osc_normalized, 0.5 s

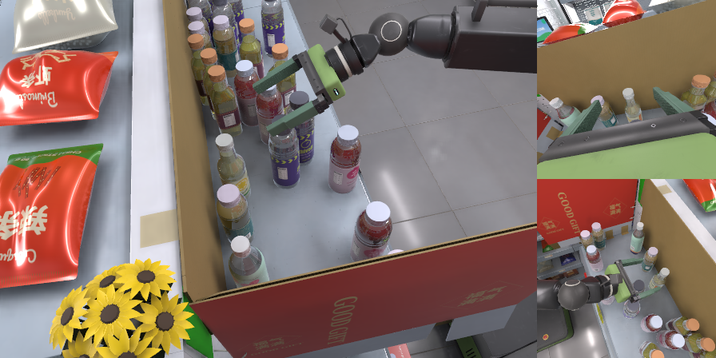R 300 853 268, -4 91 -41, 100 5 0, 110. Camera -248 910 809, 57 -4 -82, -19 -98 -9

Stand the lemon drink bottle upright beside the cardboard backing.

done
